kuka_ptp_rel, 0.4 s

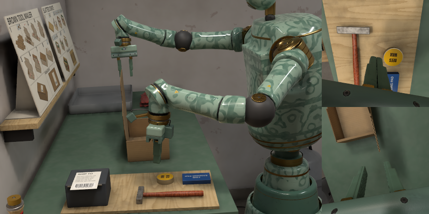R joints 94 26 -57 50 130 -137 -16, 629 -251 262, -2 21 -98, 100 1 -2, 34. L joints 65 54 -54 92 107 -114 51, 533 353 112, 9 -2 -100, -30 -95 -1, 0. Torso joints 305. Base. Camera 570 1604 641, -4 -96 -28, -100 6 -5

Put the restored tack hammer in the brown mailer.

R: PTP_REL {A1 0.01, A2 0.05, A3 -0.05, A4 0.21, A5 0.09, A6 -0.02, A7 0.18}
L: PTP_REL {A1 -1.71, A2 2.38, A3 0.56, A4 1.09, A5 -0.61, A6 1.80, A7 0.48}
L: GRIP(15.0)
